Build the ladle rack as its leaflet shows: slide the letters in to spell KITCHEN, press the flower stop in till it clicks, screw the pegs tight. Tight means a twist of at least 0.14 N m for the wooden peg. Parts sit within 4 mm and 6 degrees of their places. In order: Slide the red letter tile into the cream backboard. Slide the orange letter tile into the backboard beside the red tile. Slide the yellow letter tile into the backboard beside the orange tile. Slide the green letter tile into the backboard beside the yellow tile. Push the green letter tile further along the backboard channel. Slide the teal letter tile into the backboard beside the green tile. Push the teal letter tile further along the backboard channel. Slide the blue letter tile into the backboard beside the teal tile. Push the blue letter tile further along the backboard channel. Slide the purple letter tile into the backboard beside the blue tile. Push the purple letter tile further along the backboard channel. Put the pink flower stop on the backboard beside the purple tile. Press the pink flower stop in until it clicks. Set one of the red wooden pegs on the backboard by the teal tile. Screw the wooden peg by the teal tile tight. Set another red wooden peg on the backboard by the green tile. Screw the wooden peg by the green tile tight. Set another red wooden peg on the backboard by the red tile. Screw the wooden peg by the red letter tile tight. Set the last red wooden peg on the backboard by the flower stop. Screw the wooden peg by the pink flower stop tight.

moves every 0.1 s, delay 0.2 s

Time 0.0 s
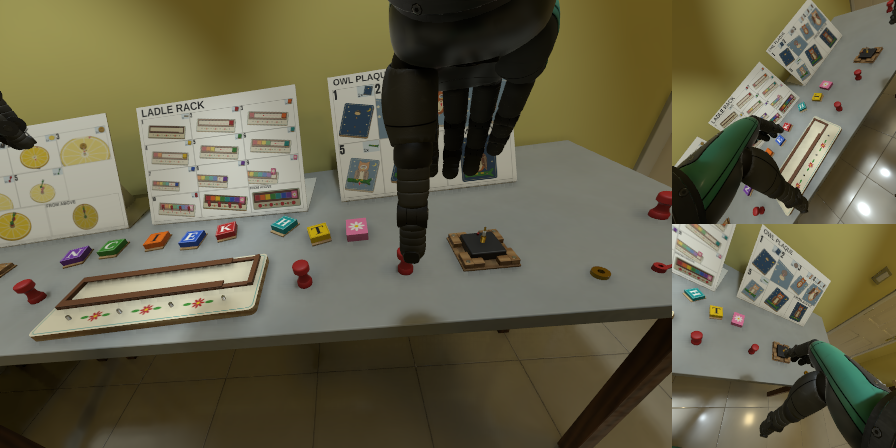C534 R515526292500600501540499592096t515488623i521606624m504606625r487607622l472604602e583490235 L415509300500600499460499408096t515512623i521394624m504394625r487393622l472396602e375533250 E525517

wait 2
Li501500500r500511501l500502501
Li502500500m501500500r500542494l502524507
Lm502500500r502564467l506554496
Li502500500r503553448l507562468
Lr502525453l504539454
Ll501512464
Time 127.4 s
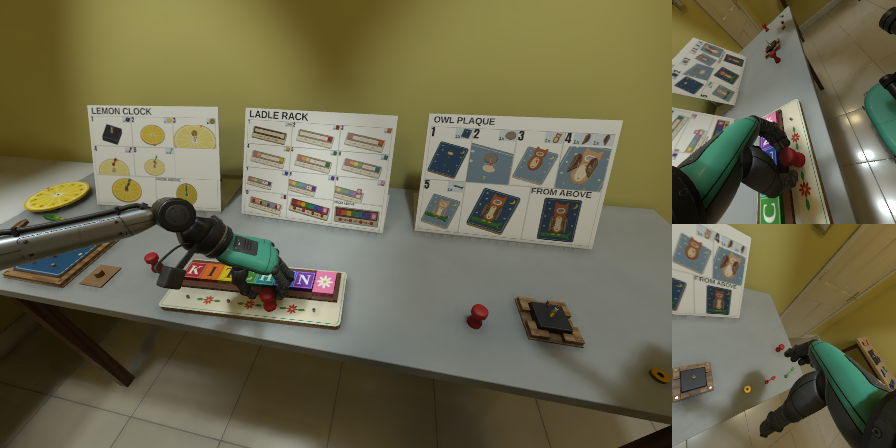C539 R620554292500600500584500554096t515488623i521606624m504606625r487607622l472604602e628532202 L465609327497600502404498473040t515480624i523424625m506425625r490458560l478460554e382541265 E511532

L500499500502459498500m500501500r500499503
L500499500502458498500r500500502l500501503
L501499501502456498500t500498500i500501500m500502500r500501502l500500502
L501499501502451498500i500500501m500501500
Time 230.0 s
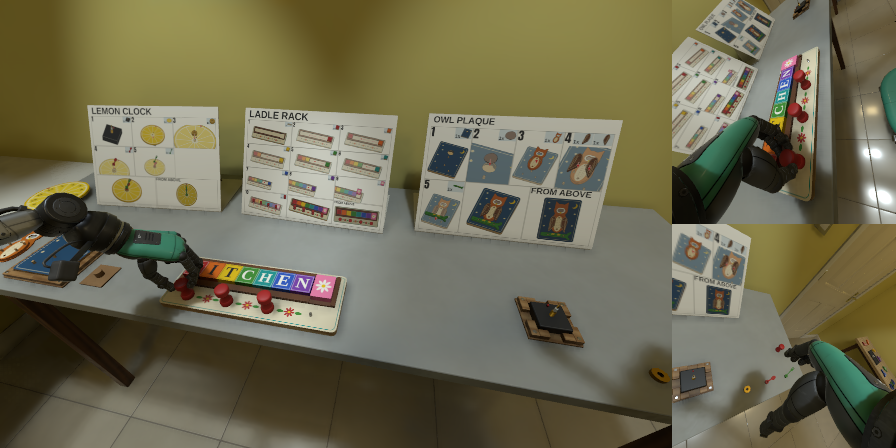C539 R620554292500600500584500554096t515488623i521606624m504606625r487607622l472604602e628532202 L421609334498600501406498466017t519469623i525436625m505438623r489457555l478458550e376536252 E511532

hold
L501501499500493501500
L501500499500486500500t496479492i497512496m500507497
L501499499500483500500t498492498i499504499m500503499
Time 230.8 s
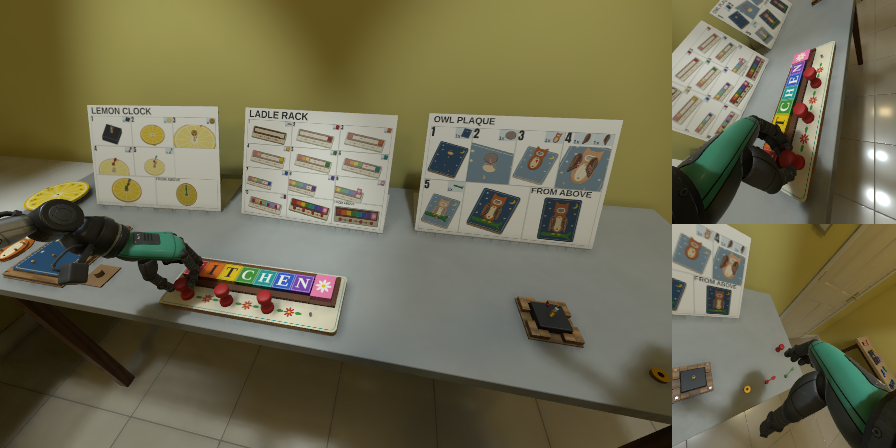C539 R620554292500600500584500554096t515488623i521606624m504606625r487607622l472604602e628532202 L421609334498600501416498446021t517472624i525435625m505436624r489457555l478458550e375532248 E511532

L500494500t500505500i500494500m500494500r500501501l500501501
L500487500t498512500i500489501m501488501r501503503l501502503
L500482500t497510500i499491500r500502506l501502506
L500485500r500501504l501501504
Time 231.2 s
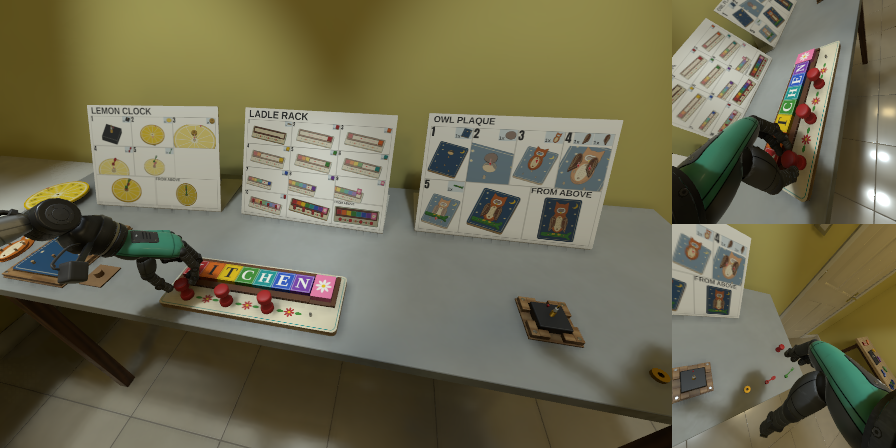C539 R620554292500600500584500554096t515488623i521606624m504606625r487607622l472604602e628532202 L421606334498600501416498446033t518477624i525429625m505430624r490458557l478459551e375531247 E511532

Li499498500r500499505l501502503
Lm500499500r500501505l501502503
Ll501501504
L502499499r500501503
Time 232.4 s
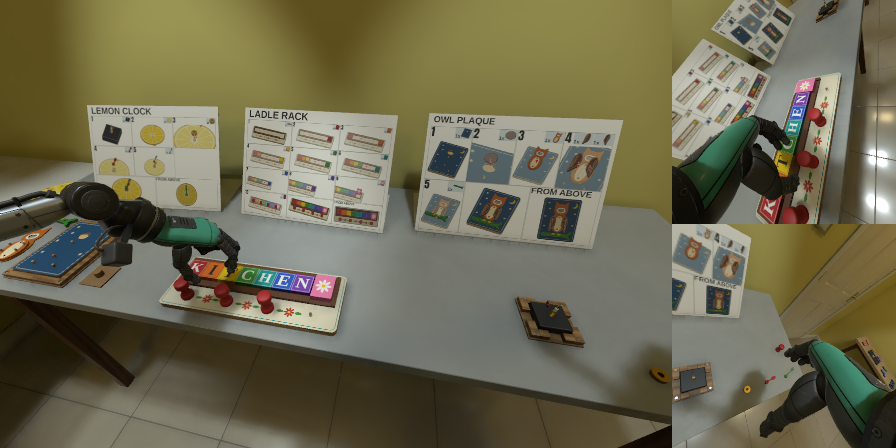C539 R620554292500600500584500554096t515488623i521606624m504606625r487607622l472604602e628532202 L447599332498600500415498448046t515484624i524423625m506423625r490460566l479461559e377538254 E511532

L558496496
L558497496500501499500
L558497495499502499500
L557496495
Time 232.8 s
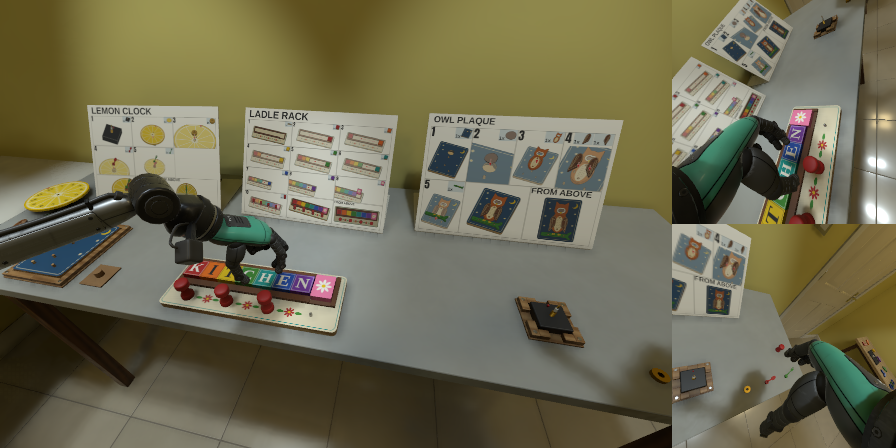C539 R620554292500600500584500554096t515488623i521606624m504606625r487607622l472604602e628532202 L471597330499600499414499449046t515484624i524423625m506423625r490460566l479461559e384550267 E511532

L554496495500501499500
L548497495500501499500e529515527
L537498497500501499500
L526499498
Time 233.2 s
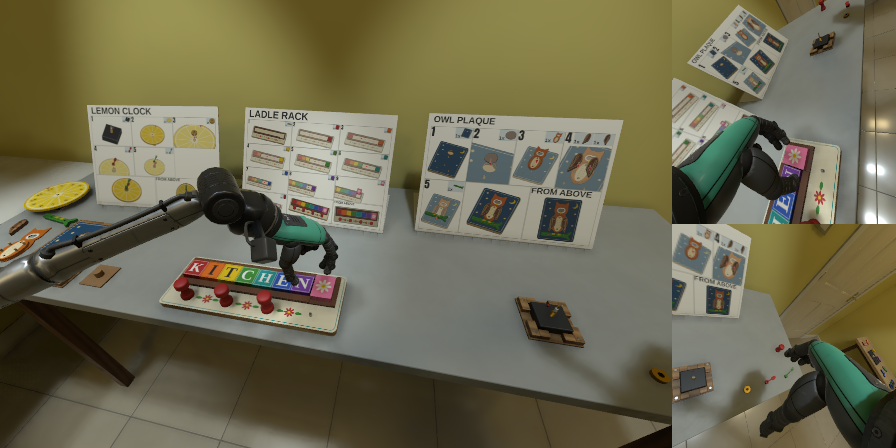C539 R620554292500600500584500554096t515488623i521606624m504606625r487607622l472604602e628532202 L493595328500600498413499451046t515484624i524423625m506423625r490460566l479461560e397559279 E511532

L514499499
L505499499500500499500
hold
hold
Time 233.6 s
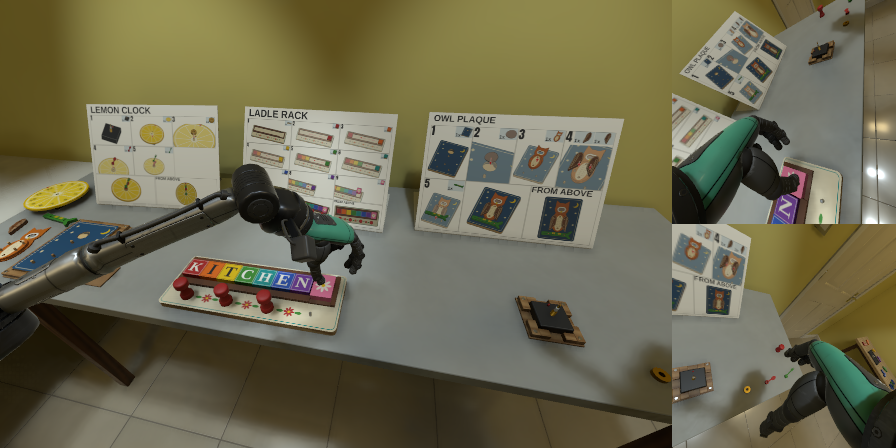C539 R620554292500600500584500554096t515488623i521606624m504606625r487607622l472604602e628532202 L500595327500600498413499451046t515484624i524423625m506423625r490460566l479461560e402561283 E511532

hold
B501495500
B502488500
B504478500
B505469500
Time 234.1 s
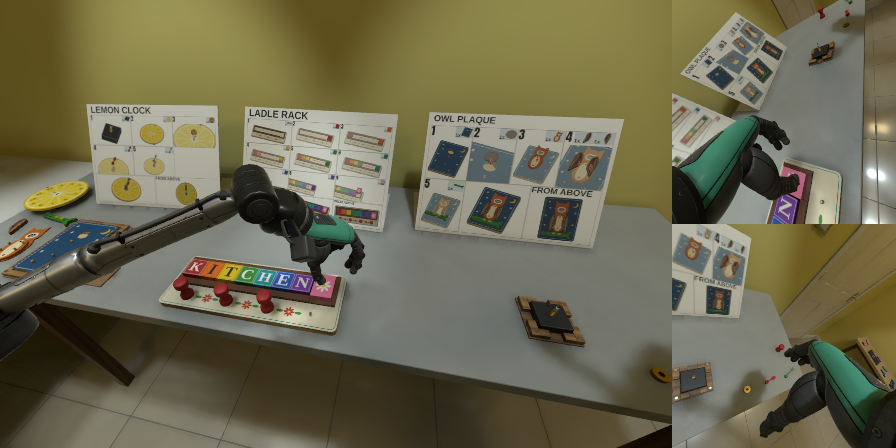C539 R620553292500600500584500554096t515488623i521606624m504606625r487607622l472604602e630532202 L500595327501600498413500451046t515484624i524423625m506423625r490460566l479461560e404561283 E511532

B507460500
B508453500
B509447499
B510441499
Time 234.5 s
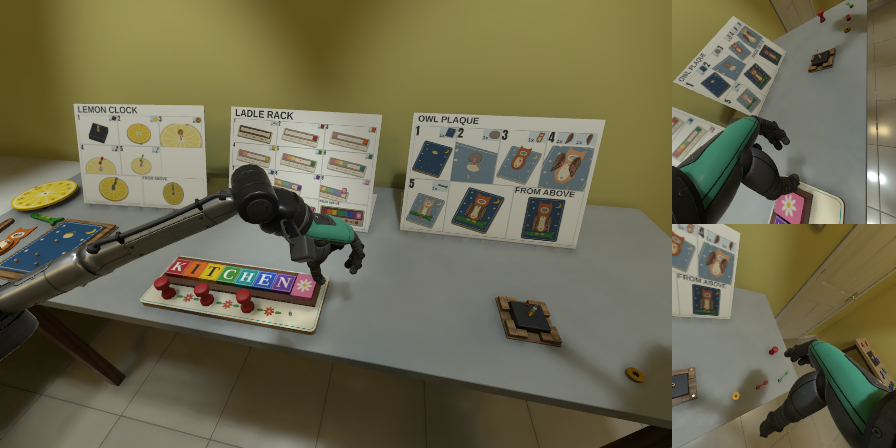C539 R620554292500600500584500554096t515488623i521606624m504606625r487607622l472604602e631532202 L500595327501600498413500451046t515484624i524423625m506423625r490460566l479461560e405561283 E511532

B511437500
B512433500
B512431499
B512431499
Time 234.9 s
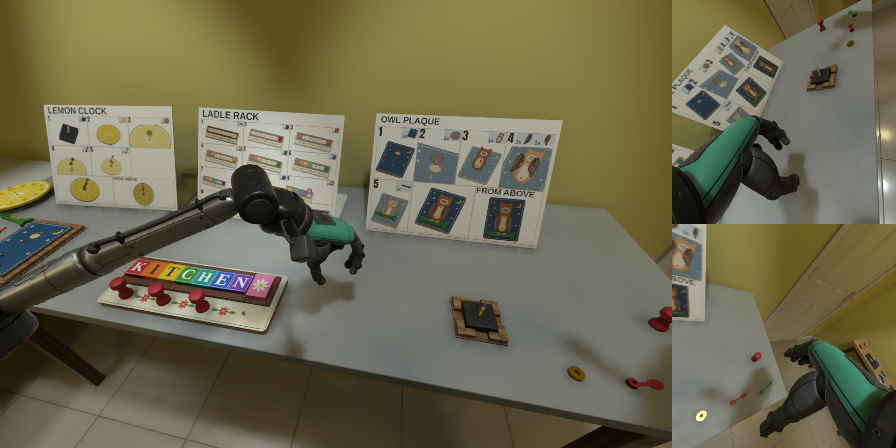C539 R620554292500600500584500554096t515488623i521606624m504606625r487607622l472604602e632532202 L500595327501600498413500451046t515484624i524423625m506423625r490460566l479461560e405561283 E511532

B511432500
B511434500
B511438500
B510443499
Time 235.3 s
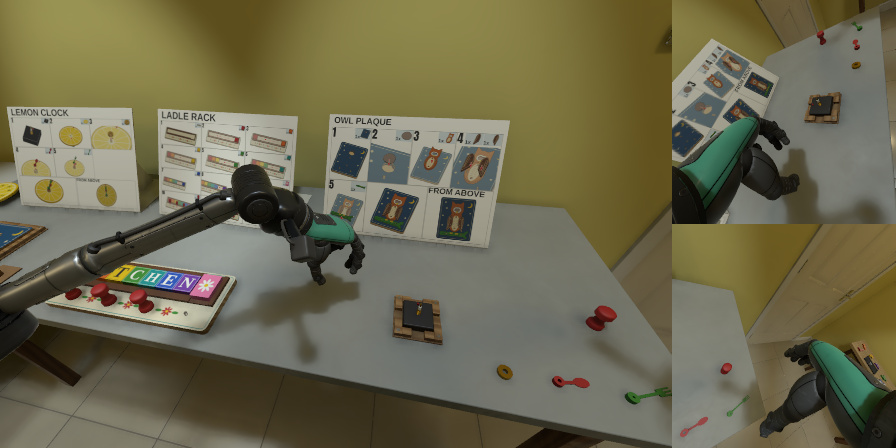C539 R620554292500600500584500554096t515488623i521606624m504606625r487607622l472604602e631532202 L500595327501600498413500451046t515484624i524423625m506423625r490460566l479461560e405561283 E511532

B509449499
B507456500
B506464500
B505472500
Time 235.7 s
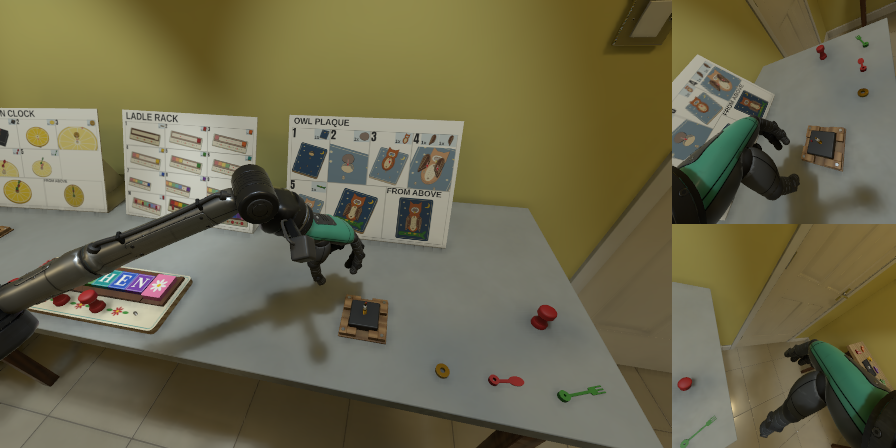C539 R619554292500600500584500554096t515488623i521606624m504606625r487607622l472604602e629532202 L500595327501600498413499451046t515484624i524423625m506423625r490460566l479461560e403561283 E511532

B503482500
B501491500
hold
hold
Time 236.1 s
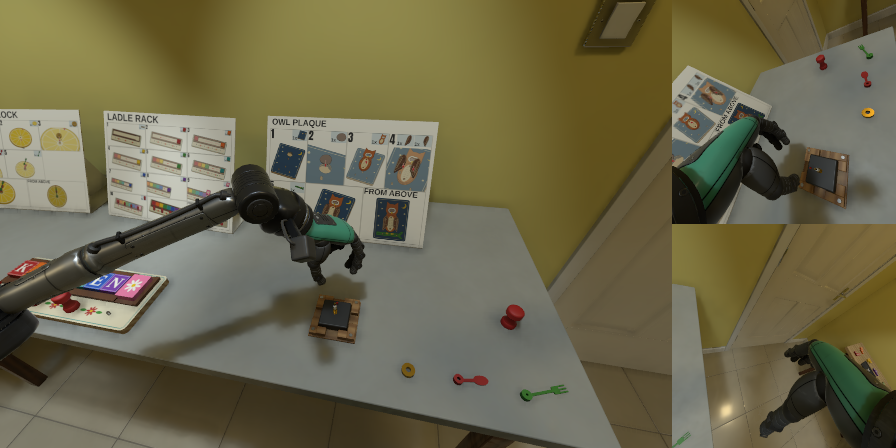C539 R619554292500600500584500554096t515488623i521606624m504606625r487607622l472604602e627532202 L500595327500600498413499451046t515484624i524423625m506423625r490460566l479461560e401561283 E511532

hold
hold
hold
hold
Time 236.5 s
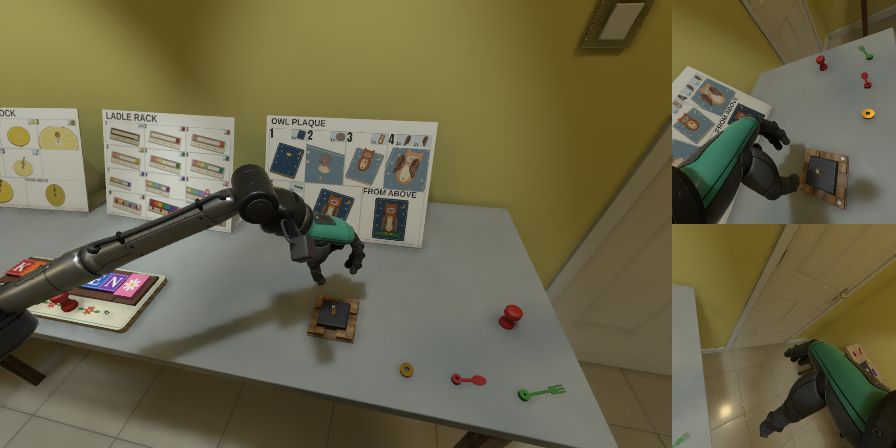C539 R620554292500600500584500554096t515488623i521606624m504606625r487607622l472604602e628532202 L500595327501600498413500451046t515484624i524423625m506423625r490460566l479461560e402561283 E511532

hold
L511500499
L524500497
L539500496500501500500
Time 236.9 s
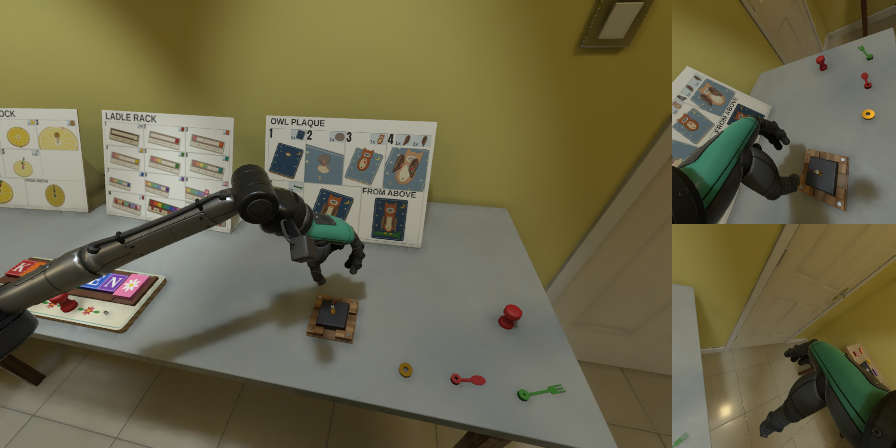C539 R620554292500600500584500554096t515488623i521606624m504606625r487607622l472604602e628532202 L500595327501600498413500451046t515484624i524423625m506423625r490460566l479461560e403561284 E511532

L547500496500501500500
L552500495500501500500
L552500494500501500500
L552500494
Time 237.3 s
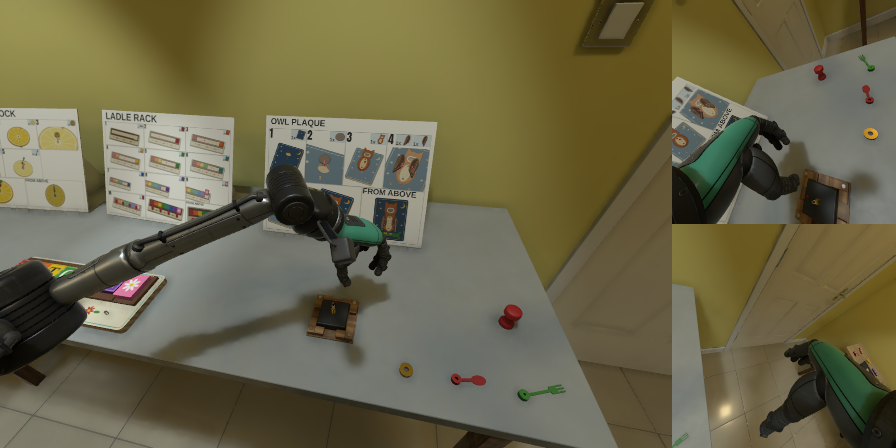C539 R620554292500600500584500554096t515488623i521606624m504606625r487607622l472604602e628532202 L516595325501600497412499452046t515484624i524423625m506423625r490460566l479461560e418565291 E511532

L552500494501501499500
L552500495501501499500
L552500495e546496508
L552500495500501499500
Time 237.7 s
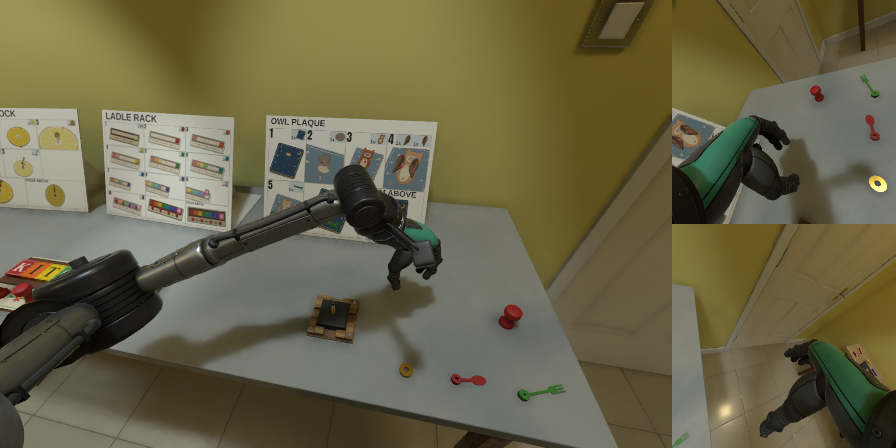C539 R620554292500600500584500554096t515488623i521606624m504606625r487607622l472604602e628532202 L538595323501600497411499454046t515484624i524423625m506423625r490460566l479461560e437567297 E511532

L551501495
L551502494500502499500
L551503494
L546508495501501500500e542490494
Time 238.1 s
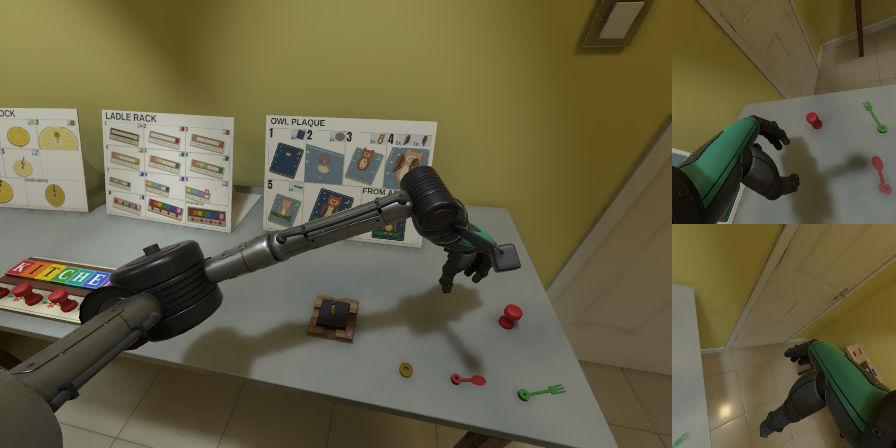C539 R620554292500600500584500554096t515488623i521606624m504606625r487607622l472604602e628532202 L559596321501600497411499455046t515484624i524423625m506423625r490460566l479461560e457564298 E511532

L539513496e534486495
L525515498501500499500e520487498
L513515499e508491500
L504511501e501496501
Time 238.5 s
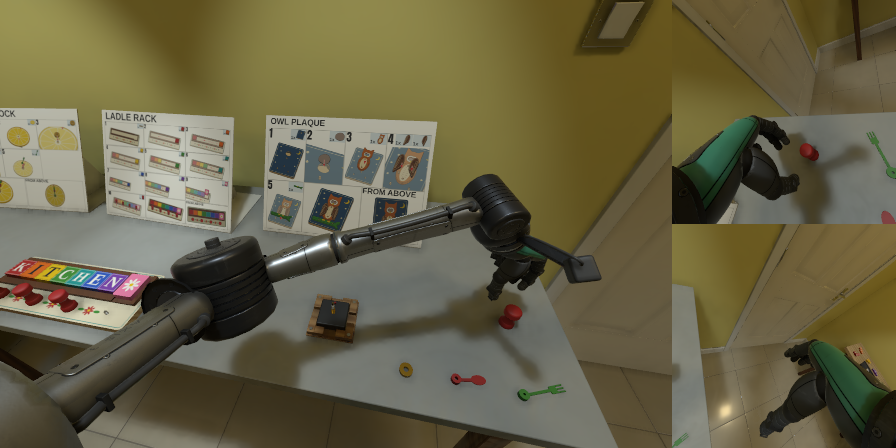C539 R620554292500600500584500554096t515488623i521606624m504606625r487607622l472604602e628532202 L577599319500600498410499456046t515484624i524423625m506423625r490460566l479461560e472559296 E511532

hold
hold
hold
L502504496
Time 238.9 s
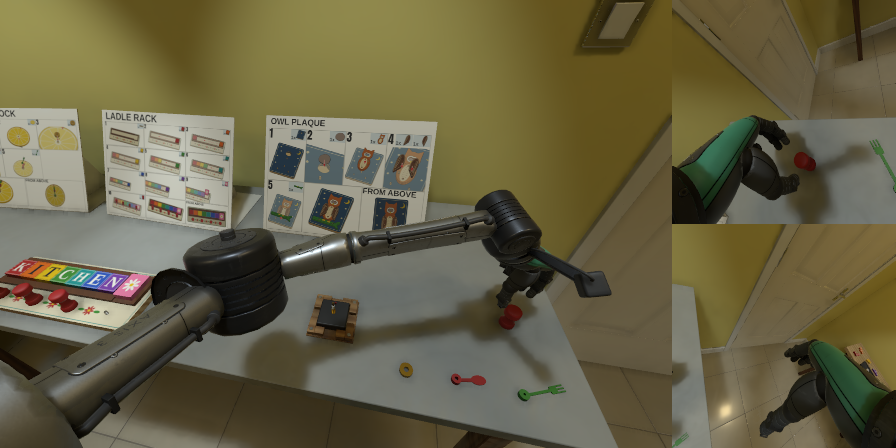C539 R620554292500600500584500554096t515488623i521606624m504606625r487607622l472604602e628532202 L579603319501600498410500456046t515484624i524423625m506423625r490460566l479461560e472558296 E511532

L504509494501500500500e503498499
L504513494e503495501
L502513497t500498500i500503500m500502500e502493502
L501512498t500492500i500508500m500508500e501498501
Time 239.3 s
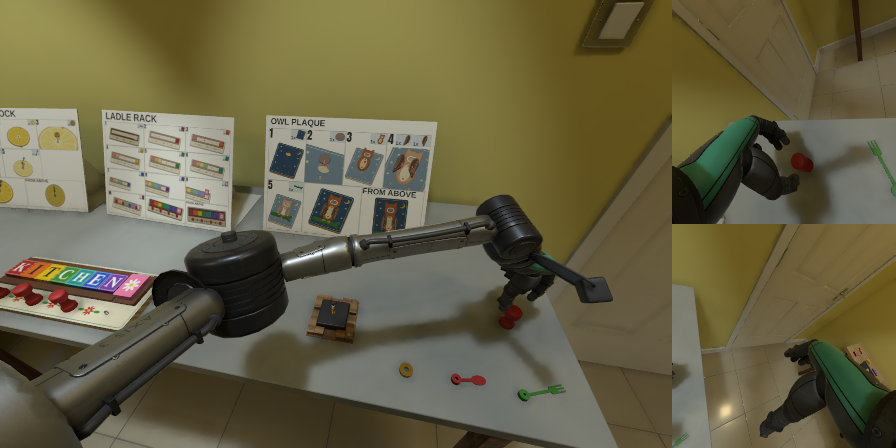C539 R620554292500600500584500554096t515488623i521606624m504606625r487607622l472604602e628532202 L580606318501600499410500456046t515484624i524423625m506423625r490460566l479461560e473558296 E511532

L500508499t500488500i500512500m500511500
L500506499t500489500i500512500m500511500
L500503500t500490500i500505500
Lt500498500i500505500m500505500
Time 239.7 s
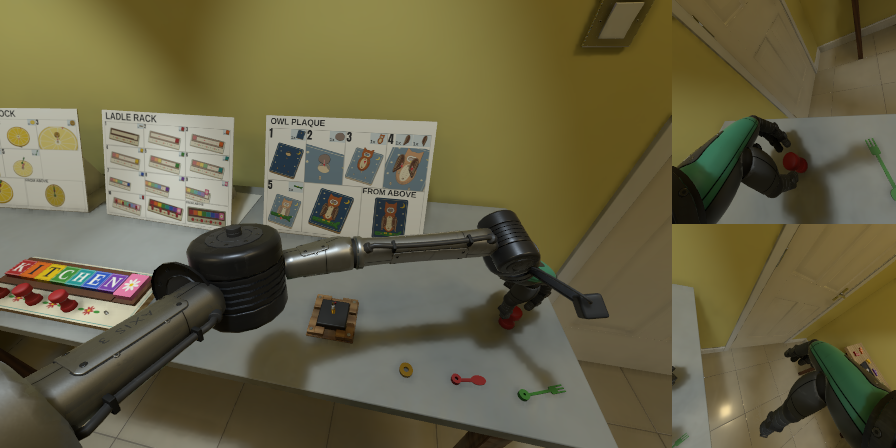C539 R620554292500600500584500554096t515488623i521606624m504606625r487607622l472604602e628532202 L580610317501600499410500456028t515475624i524432625m506431625r490460566l479461560e473557296 E511532

L500501500t501500500i500502500m500501500
Lt501494498i499506499m500503499r500500498l500499498
Lt502485496i499508498m500504498r500500497l500500497
L499497500t502484495i499508497m500506497
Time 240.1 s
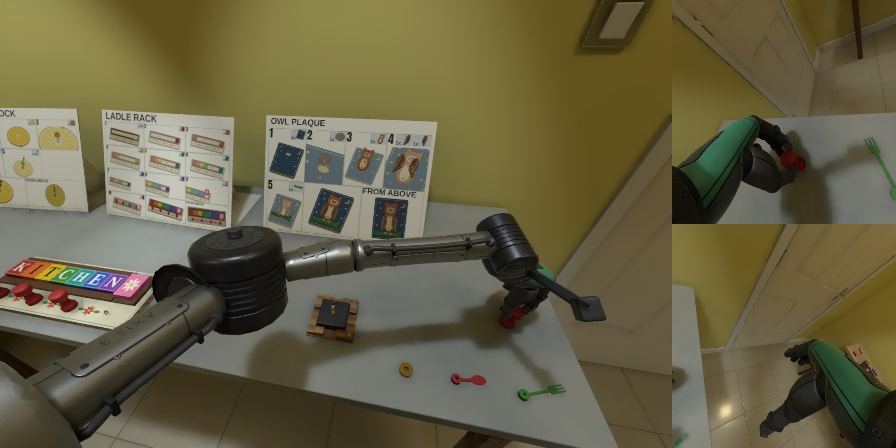C539 R620554292500600500584500554096t515488623i521606624m504606625r487607622l472604602e628532202 L581611317501600499410500456022t515473625i524436626m506437625r490460566l479461559e474558296 E511532

L499487500t502483495i498510497m500508497r500500497l501500497
L496474500500498500500i498511497r500500497e495484507
L482464501500491500500l501499498e483478513
L466462503500484500500t502486496i498510497m500506498r500500497l500500498
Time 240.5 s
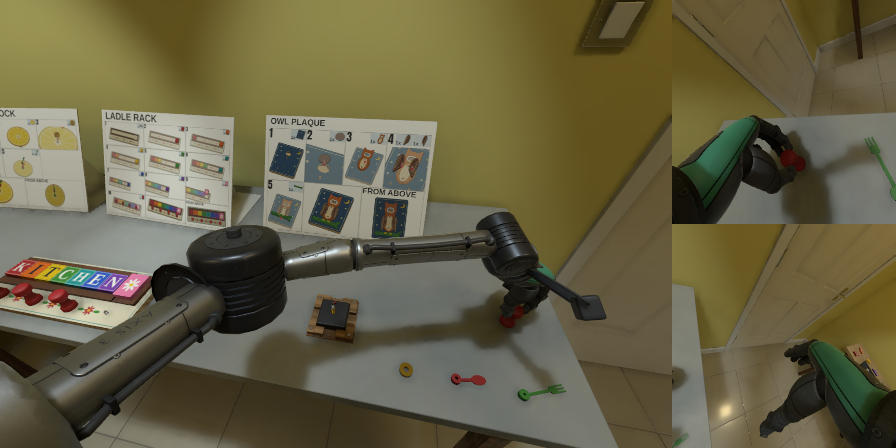C539 R620554292500600500584500554096t515488623i521606624m504606625r487607622l472604602e628532202 L580608317501600499410500456019t515471624i524436626m506438624r490460562l479461556e473555297 E511532

L453467504499480500500t502484496i498511497m499507498l500500498
L447475504499479501500r500499497l500500498
L443483504499479501500l500499498
L443487504499479501500t502483495r500499498e456493505
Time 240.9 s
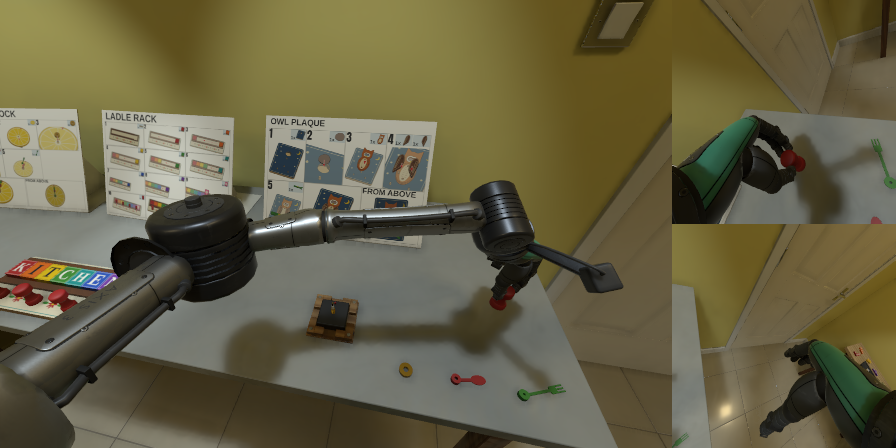C539 R620554292500600500584500554096t515488623i521606624m504606625r487607622l472604602e628532202 L566594318502600499422500437019t515471624i524436626m506438625r490460559l479461553e457549302 E511532

L441490504499479502500e457493502
L442491505499479502500e459494499
L445493504499481501500t502484495m500505497r499499499l500499499e462497496
L451494503500483501500e466497495
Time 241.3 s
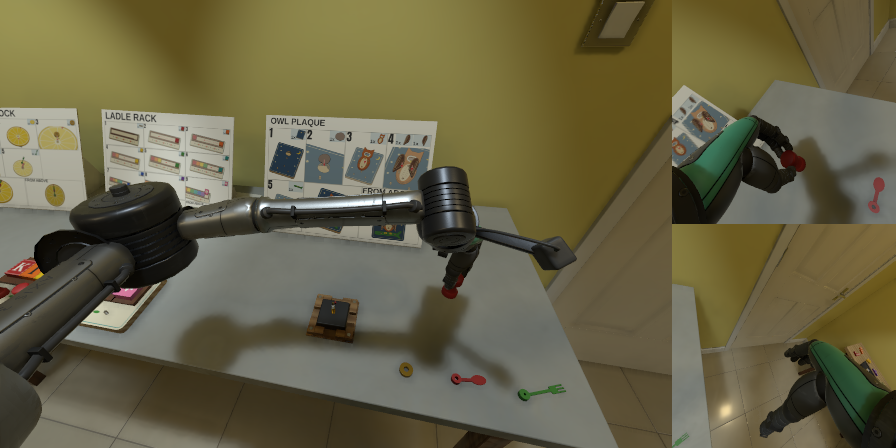C539 R620554292500600500584500554096t515488623i521606624m504606625r487607622l472604602e628532202 L542589319501600499444500417019t515471624i524437626m505439625r490459557l479460552e439547303 E511532

L461495503500486502500
L472496502499490502500r500498499
L485499501499494501500
L495500500
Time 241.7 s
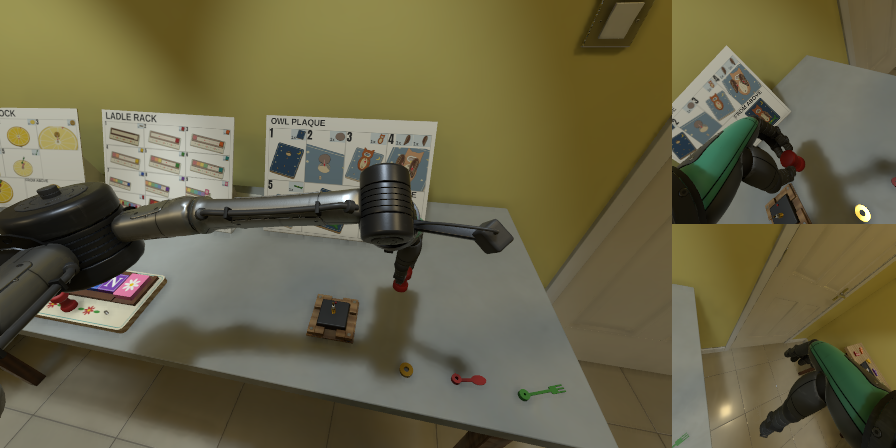C539 R620554292500600500584500554096t515488623i521606624m504606625r487607622l472604602e628532202 L524586321501600499464499407019t514471624i524437626m505438624r490458556l478459551e428546301 E511532

hold
hold
hold
hold
